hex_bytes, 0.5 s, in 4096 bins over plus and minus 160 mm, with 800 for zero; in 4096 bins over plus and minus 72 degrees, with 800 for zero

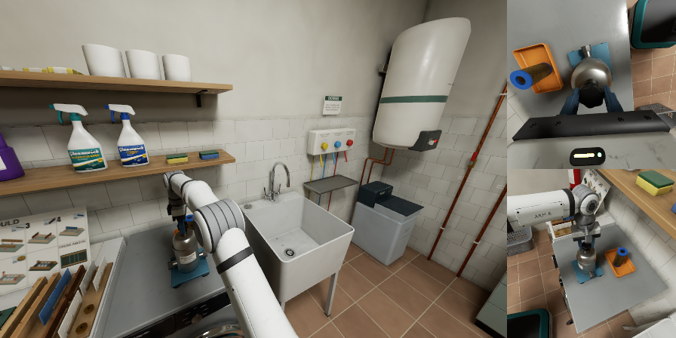R -308 485 611, 0 100 1, 30 1 -95, 43. Camera 721, 0 33 94, 100 0 0

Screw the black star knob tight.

8057F78017FE7FEE85B18
